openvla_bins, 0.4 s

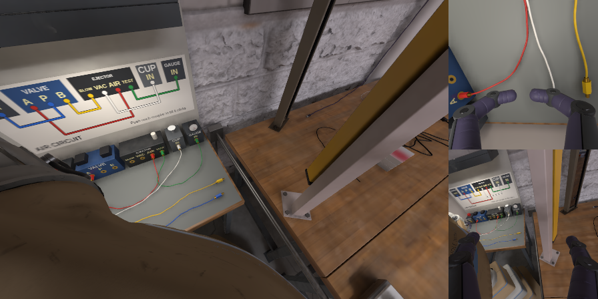R 331 70 106, -49 -31 82, 87 -15 46, 126, tips 0 -74 146, 0 74 147. L -521 223 570, -12 46 88, 23 88 -42, 17, tips 0 17 131, 0 -17 131. Base. Head 27 51. Camera 671, 0 -63 -78

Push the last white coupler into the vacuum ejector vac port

128 128 128 128 128 128 255 128 128 128 128 128 128 94 169 114 113 91 100 34 128 128 128 128 128 128 128 128 128 128 128
